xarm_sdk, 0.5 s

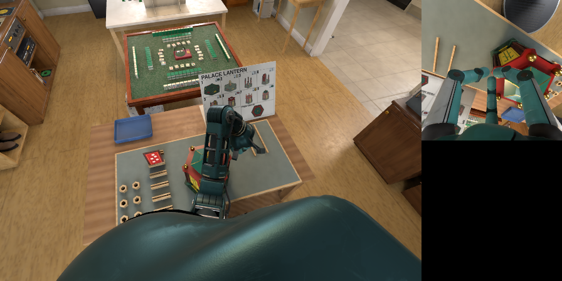R 323 -347 233, -2 0 -100, 40 91 -1, 9, tips 0 -14 150, 10 6 148, -10 6 148. Base. Head -37 57. Camera 85 -43 893, 44 -33 -84, -60 -80 0
arm.set_servo_cartesian([322.7, -347.1, 233.1, -179.5, -1.2, 156.2])
arm.set_gripper_position(49)
arm.move_thumb(0.0, -13.9, 149.5)
arm.move_index(10.3, 5.9, 148.4)
arm.move_middle(-10.3, 6.0, 148.4)
base.move(0.0, 0.0, 0.0)
head.move(-36.9, 57.1)

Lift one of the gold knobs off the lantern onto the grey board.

arm.set_servo_cartesian([348.0, -325.6, 221.9, -180.2, 0.1, 158.3])
arm.set_gripper_position(110)
arm.move_thumb(0.0, -18.5, 152.1)
arm.move_index(15.8, 9.2, 152.6)
arm.move_middle(-16.0, 9.3, 152.3)
